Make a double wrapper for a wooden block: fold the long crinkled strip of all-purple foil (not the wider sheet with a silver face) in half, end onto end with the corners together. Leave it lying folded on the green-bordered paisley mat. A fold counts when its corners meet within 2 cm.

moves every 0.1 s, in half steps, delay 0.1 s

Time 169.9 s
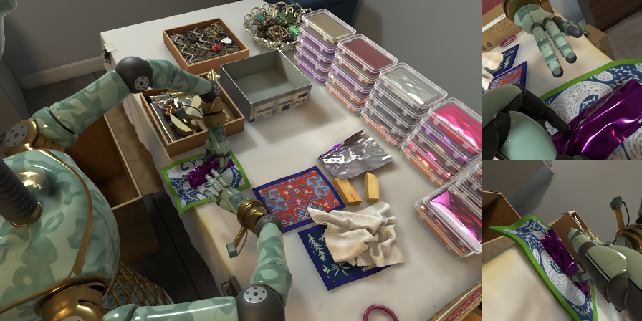C553 R500678349487594532448466578025t547587562i522621581m503628586e510617273 L491678379480596483438501578019t514483604i513440605m505464562e450607382

Lt499493499i501506499
Lt498497500i500502500m500500497
L496506499t498500501i499499501m500500498
hold
R498500500
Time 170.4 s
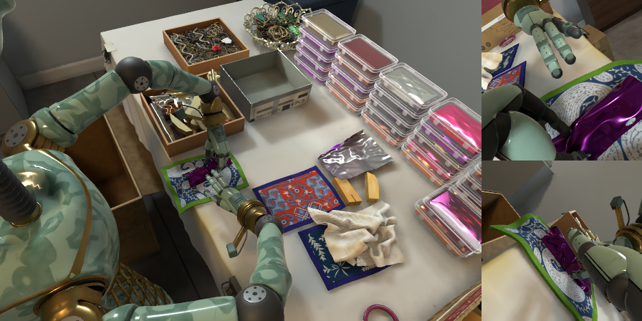C553 R500678349487594532448466578025t547587562i522621581m503628586e510617273 L490678379479596483438500578012t514479604i513445605m506464558e450607382

Lt498500500m500500501
hold
Lm500500502
hold
hold
L498500498m500500501
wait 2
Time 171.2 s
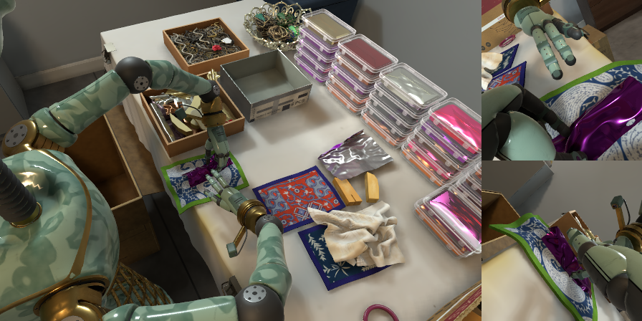C553 R500678349487594532448466578025t547587562i522621581m503628586e510617273 L490678379479596483438500578012t514479604i513444605m506464560e450607382

R498498498
hold
L498500498
hold
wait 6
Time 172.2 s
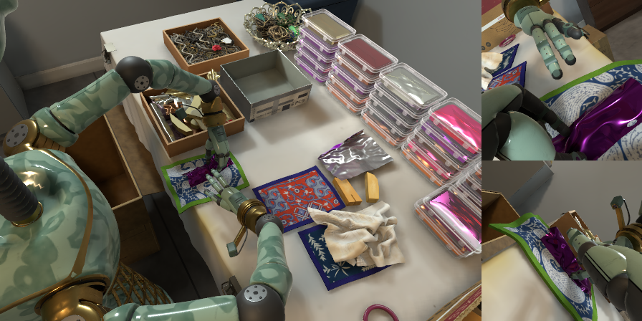C553 R500678349487594532448466578025t547587562i522621581m503628586e510617273 L491678379479596483438500578012t513479604i513444605m506464560e450606381

R493500507
R488502516502498500500 Lt499502500i500498500m500500501
R482504531502496502500 Lt500507500i500493500m500500502
R476506542502496502500 Lt500508500i500491500
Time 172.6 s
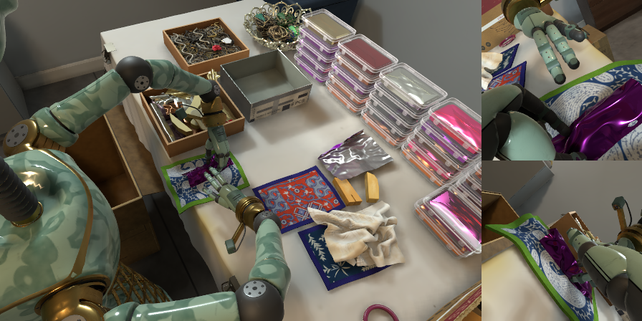C553 R498678353486593533447465577025t547587562i522621581m503628586e509618276 L491678379479596483438500578015t513481604i513442605m506464561e450606381

R471506549502496502500 Lt500507500i500492500
R469506549504496501500 Lt499506500i500494500
R474510542504496501500 Li500496500
R481516533502494502500 Li500497500
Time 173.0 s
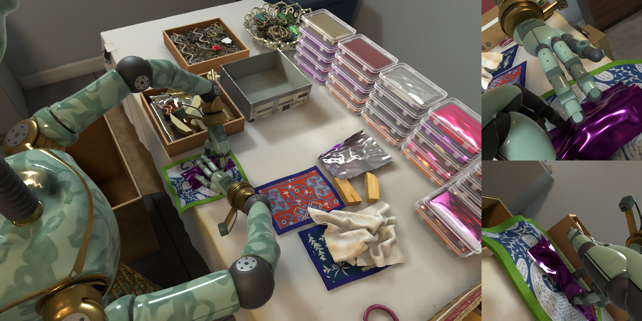C553 R492680364484593534445463575025t547587562i522621581m503628586e507622286 L490678379479596483438500578026t513487604i513434605m506464562e450606381

R487522524502494502500
R494526515504496501500 Lt500502501
R495526509 Lt500497500i500503500
R493524505 Lt500491500i500508500m500500498
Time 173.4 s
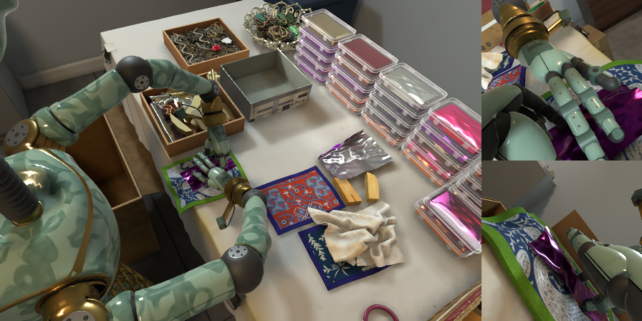C553 R490686368481592535443461572025t547587562i522621581m503628586e504628291 L491678379479596483438500578027t513488604i513433605m506464562e450606381

R495520505 Lt501486498i501513499m500500497
R493518505 L497500496
R492518501 Lt500492499m500500497
R492516499 Lt500497500m500500497
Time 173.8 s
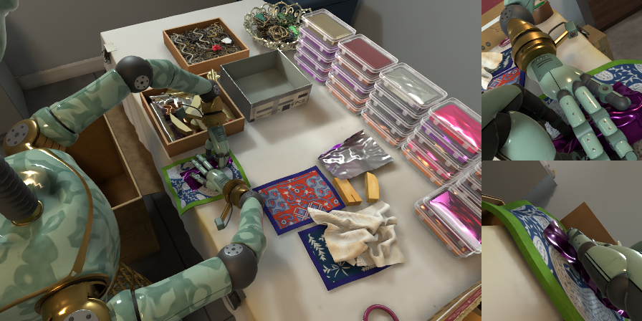C553 R489690370481592535443461572025t547587562i522621581m503628586e503632293 L490678379479596483438500578008t514475603i514445604m506464559e450606381

R489508494 Lt499500500i499500500
R484504488500498500500 Lt499501501i499499501m500499498
R482502485m501500501 Lm500499500
R479502481 Lm500500501
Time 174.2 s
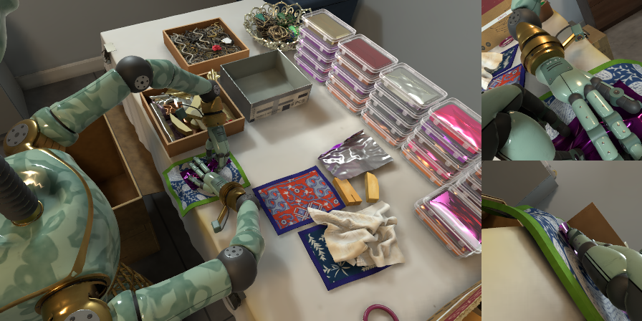C553 R487692369481592535443461572026t547587562i522622581m502630584e503633292 L490678379479596483438500578009t513475604i513445605m506463556e450606381

R479500479 Lm500500502
R479500479i501499500m502498502 Lm500500502
R479498479 Lm500500502
R481494481500500498500 Lm500500502
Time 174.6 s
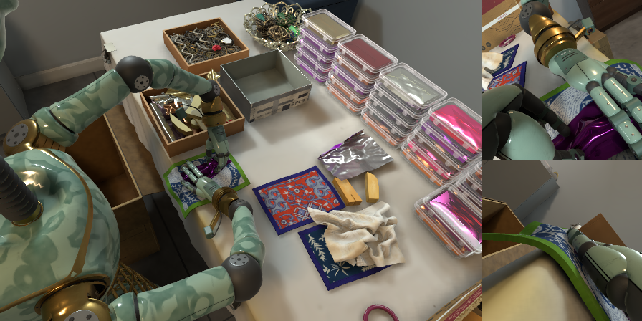C553 R482692365481592535443461572025t547587562i522621582m503629585e505632288 L490678379479596483438500578009t513475604i513444605m506463559e450606381

R483486480498502498500i501500499
R487478480496504499500i501500499
R492472477495504497500i500500499m499500500 Lm499500501
R498472472497504496500i500500499
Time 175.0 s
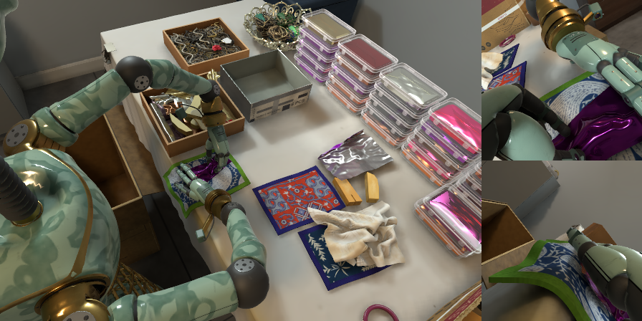C553 R480687360484593533444463574023t547587562i522618585m504628586e507626285 L490678379479596483438500578009t513475604i513444605m506463560e450606381

R504476461498506498500i500500499
R508484448498506498500 Lm500500501
R511488440498506498500i500504495
R513490435498506498500
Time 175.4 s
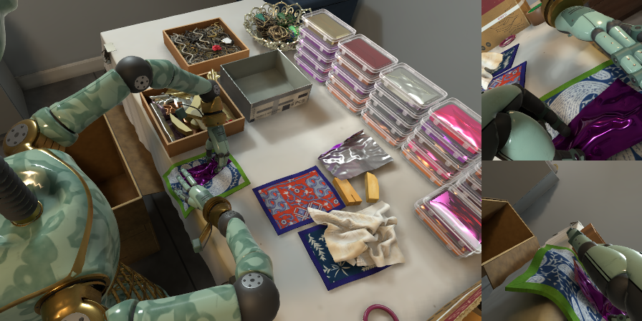C553 R482683350487594533447465577023t547587562i522616586m504628586e510620275 L490678379479596483438500578009t513475604i513444605m505464561e450606381

R513492437498506498500
R511492442496506501500
R508494456496504501500
R504498473
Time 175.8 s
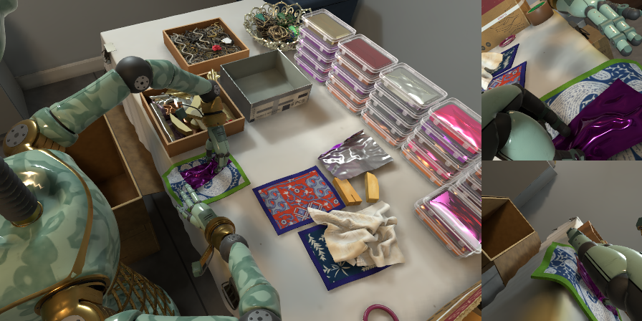C553 R484681338488594532450467580024t547587562i522618584m504628586e510617263 L491678379479596483438500578009t513476604i513444605m505464561e450606381

R502500488
R499500496
hold
hold
hold
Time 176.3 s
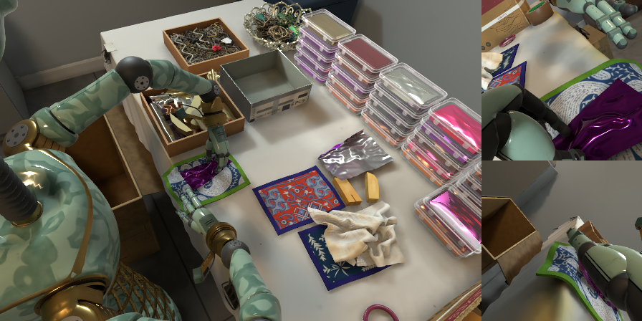C553 R485681336489594531450467580024t547587562i522618584m504628586e510616262 L491678379479596483438500578009t513476604i513444605m505464561e450606381

R498500500 L496498499
R503500510 L498486500
R509500521502500500500 L503468504504500497500
R516502536502498500500 L507452507505500495500t500505500i500497500m500500501
R520502550502496502500 L509442509507500491500t500512500i500490500
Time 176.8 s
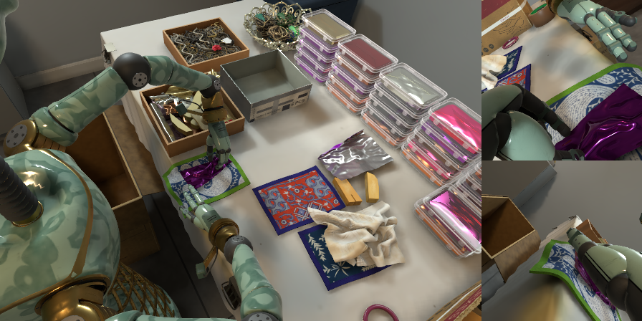C553 R487682341488594532450467580024t547587562i522619584m504628586e510617266 L492672380481597485438500578010t513477604i513443605m505464561e449602381

R523502557504496501500 L510440513509500491500
R523502557504496501500 L508444513509500491500t500507500
R521502558504496501500 L505458509505500493500
R517504558504496501500 L501474504503500495500
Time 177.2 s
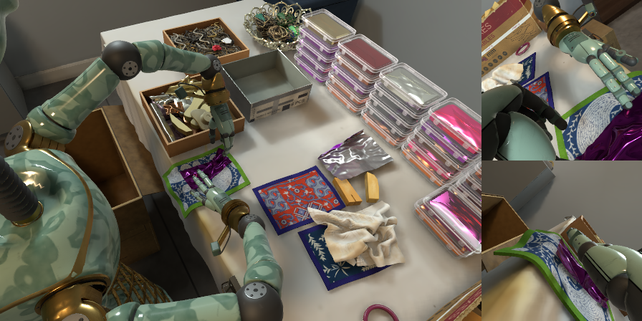C553 R492682355485593533447464577024t547587562i522619584m504628586e509621277 L495660383487599491438499578025t513487604i513434605m505464562e446596379

R513508561504496501500 L498488502
R509510559
R508512551502498500500
R506516542504498501500i500500499
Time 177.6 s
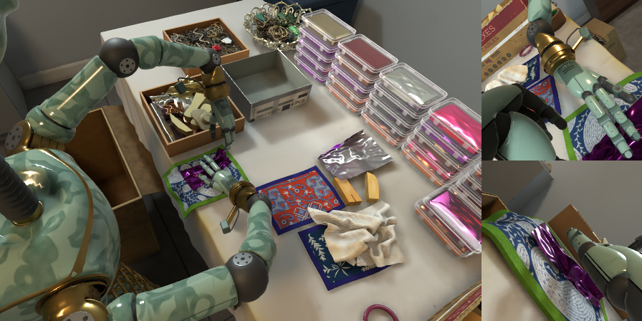C553 R495685368483592534445462575024t547587562i522619584m504628586e505627290 L495658384488599491438499578026t512487604i513434605m505464562e446595379

R502522526
R498526510502500500500 L497498494
R498522500i500500499
R497516496i501503496
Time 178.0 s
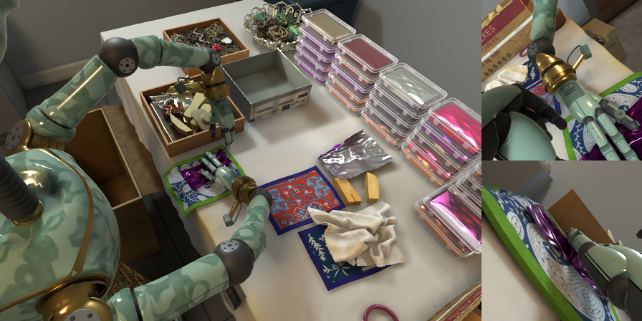C553 R495690372482592535445461574023t547587562i522617586m504628586e501634296 L495658384488599491438499578026t512487604i513434605m505464562e446595379

R497512496i501504495
R497510496i501503495
R498504498i501501498
R498494498i501501498
